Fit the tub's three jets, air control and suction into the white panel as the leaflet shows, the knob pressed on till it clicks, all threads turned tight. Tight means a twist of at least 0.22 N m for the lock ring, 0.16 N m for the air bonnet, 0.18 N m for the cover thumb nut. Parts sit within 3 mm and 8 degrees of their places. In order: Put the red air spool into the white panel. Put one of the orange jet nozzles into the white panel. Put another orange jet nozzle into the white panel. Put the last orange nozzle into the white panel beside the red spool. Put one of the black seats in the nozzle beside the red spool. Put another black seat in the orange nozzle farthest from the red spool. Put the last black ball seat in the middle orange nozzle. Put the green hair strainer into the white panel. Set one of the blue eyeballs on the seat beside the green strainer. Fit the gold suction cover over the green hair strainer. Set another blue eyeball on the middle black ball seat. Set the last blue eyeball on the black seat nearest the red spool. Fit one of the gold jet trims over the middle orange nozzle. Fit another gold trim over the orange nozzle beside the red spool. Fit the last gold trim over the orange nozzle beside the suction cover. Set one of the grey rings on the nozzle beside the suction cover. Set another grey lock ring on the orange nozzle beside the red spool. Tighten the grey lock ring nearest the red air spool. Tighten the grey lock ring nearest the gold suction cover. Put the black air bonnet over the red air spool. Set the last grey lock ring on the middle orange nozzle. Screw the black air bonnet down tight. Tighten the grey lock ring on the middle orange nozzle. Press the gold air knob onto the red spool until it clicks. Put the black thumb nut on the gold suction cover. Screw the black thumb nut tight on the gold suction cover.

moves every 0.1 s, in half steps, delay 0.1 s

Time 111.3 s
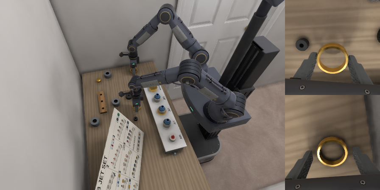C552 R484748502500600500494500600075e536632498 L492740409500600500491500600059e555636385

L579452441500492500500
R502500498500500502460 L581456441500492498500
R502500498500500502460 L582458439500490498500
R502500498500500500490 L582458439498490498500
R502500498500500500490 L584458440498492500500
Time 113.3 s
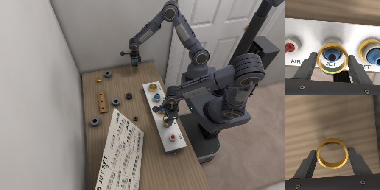C552 R488739495500600500491500600058e543625496 L538722375501600500474500597059e593611362

R546442415500494500500 L502524498
R547444412500494500500 L502520500
R547448412500494498500 L502522500
R547454410500494498500 L502528500
R550460406498492500500 L502530498
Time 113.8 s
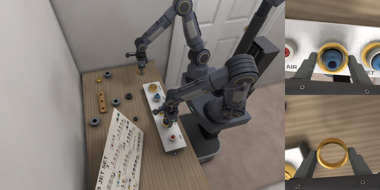C552 R500724472500600500486500599058e556615490 L538728375501600500474500597059e589612363

R553468403498492500500 L502528500
R552478405500494500500 L502520500
R553486401500494500500 L502514500500500500510
R553494399500494500500 L502508498
R553500399498494500500
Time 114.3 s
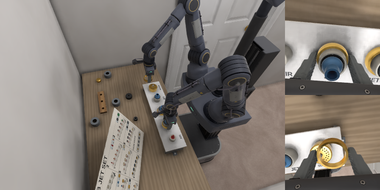C552 R512716448500600500480500598058e563611486 L538734375501600500474500597059e584614364

R553504401498494500500 L502502500
R550506406498494500500
R540512426500494500500
R526518450
R513514476
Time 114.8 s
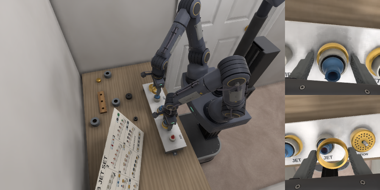C552 R525717424500600500475500597058e561611474 L538735375501600500474500597069e584614364

hold
hold
hold
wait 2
R499502504 L502502502
hold
